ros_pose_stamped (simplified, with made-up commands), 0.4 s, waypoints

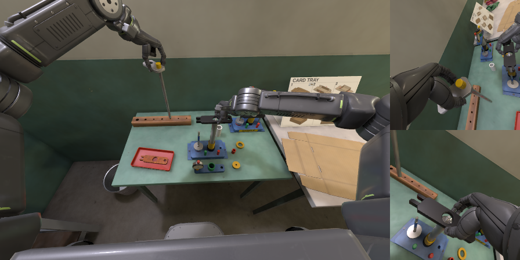R 535 -129 278, 3 22 -97, 100 -2 3, 35, tips 13 15 104, 19 62 105, 6 62 105, -8 35 47, -18 35 43. L 625 111 470, -1 0 -100, -70 72 0, 35, tips 13 -14 105, 19 -61 105, 6 -61 105, -8 -36 47, -18 -35 43. Base. Head -3 50. Camera 133 -4 688, 64 -3 -77, -5 -100 0
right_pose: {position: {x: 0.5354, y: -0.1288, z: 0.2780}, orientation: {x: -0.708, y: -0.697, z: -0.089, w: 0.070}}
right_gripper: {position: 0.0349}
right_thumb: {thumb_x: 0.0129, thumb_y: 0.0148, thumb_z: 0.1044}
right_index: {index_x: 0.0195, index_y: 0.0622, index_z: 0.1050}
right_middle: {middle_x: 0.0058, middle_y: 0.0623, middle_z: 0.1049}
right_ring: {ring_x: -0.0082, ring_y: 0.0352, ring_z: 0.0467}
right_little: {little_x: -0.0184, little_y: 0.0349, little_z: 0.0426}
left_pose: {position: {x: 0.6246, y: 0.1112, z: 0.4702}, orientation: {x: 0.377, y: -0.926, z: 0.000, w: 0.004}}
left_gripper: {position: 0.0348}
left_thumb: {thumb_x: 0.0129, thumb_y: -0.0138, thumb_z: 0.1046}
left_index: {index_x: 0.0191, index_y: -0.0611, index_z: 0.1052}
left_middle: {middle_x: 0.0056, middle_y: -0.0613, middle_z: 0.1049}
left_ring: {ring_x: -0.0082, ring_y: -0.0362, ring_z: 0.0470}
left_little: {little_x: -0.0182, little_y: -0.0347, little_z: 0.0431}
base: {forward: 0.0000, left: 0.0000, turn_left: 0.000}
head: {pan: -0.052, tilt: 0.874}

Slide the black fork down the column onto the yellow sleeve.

right_pose: {position: {x: 0.5338, y: -0.1290, z: 0.2794}, orientation: {x: -0.709, y: -0.696, z: -0.089, w: 0.070}}
right_gripper: {position: 0.0203}
right_thumb: {thumb_x: 0.0160, thumb_y: 0.0494, thumb_z: 0.0918}
right_index: {index_x: 0.0178, index_y: 0.0441, index_z: 0.0999}
right_middle: {middle_x: 0.0050, middle_y: 0.0452, middle_z: 0.0988}
right_ring: {ring_x: -0.0084, ring_y: 0.0349, ring_z: 0.0469}
right_little: {little_x: -0.0181, little_y: 0.0350, little_z: 0.0425}
left_pose: {position: {x: 0.6239, y: 0.1112, z: 0.4719}, orientation: {x: 0.377, y: -0.926, z: 0.000, w: 0.004}}
left_gripper: {position: 0.0198}
left_thumb: {thumb_x: 0.0172, thumb_y: -0.0528, thumb_z: 0.0895}
left_index: {index_x: 0.0175, index_y: -0.0420, index_z: 0.0992}
left_middle: {middle_x: 0.0052, middle_y: -0.0439, middle_z: 0.0979}
left_ring: {ring_x: -0.0083, ring_y: -0.0356, ring_z: 0.0466}
left_little: {little_x: -0.0179, little_y: -0.0347, little_z: 0.0431}
base: {forward: 0.0000, left: -0.0001, turn_left: 0.000}
head: {pan: -0.051, tilt: 0.874}
